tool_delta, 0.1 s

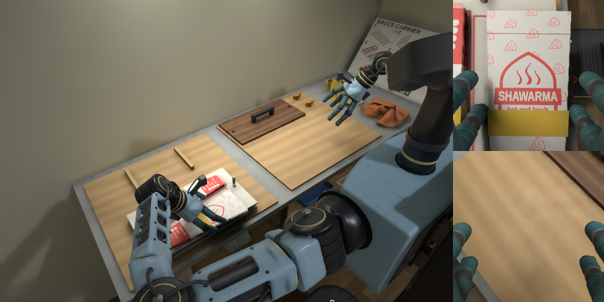R 358 602 929, -57 82 6, 10 0 100, 103, tips 19 -60 131, 19 59 131, -19 60 131, -19 -60 131. L -79 695 554, 49 80 35, 57 0 -82, 91, tips 19 54 131, 19 -54 132, -19 -49 133, -19 49 132. Base. Camera 1562, -2 64 77, 100 4 0

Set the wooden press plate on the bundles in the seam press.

R500500500500500500501t500500500i500500500m500500501r500500501 L502501497505500504501t500500500i500500500m500496499r500504500
